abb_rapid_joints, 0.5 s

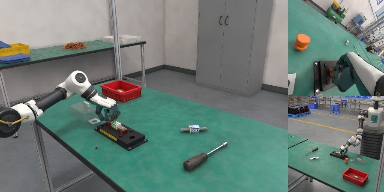R joints 36 -3 65 -39 -78 54, 597 -302 45, -3 -11 -99, 60 -79 7, 0, tips 17 36 106, 19 57 108, 6 44 65, -10 41 59, -22 41 53. Torso joints 351. Base. Camera -121 -950 513, 78 51 -35, 53 -84 -4
MoveAbsJ [35.5,-3.2,64.9,-38.6,-77.8,53.7], vmax, fine, tool0;
g_MoveTo 0.0;
Set_thumb [17.1,36.5,105.6];
Set_index [19.2,56.7,108.1];
Set_middle [6.1,44.5,65.5];
Set_ring [-10.2,41.3,58.6];
Set_little [-21.6,40.7,53.4];
Set_torso [350.7];
Set_base [0.0,0.0,0.0];

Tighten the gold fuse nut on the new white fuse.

MoveAbsJ [36.9,-4.0,61.6,-42.2,-79.3,59.8], vmax, fine, tool0;
g_MoveTo 3.0;
Set_thumb [17.2,33.5,105.7];
Set_index [19.3,59.8,108.3];
Set_middle [6.1,43.6,66.3];
Set_ring [-9.3,41.3,59.4];
Set_little [-21.1,40.4,53.8];
Set_base [0.1,0.0,0.0];
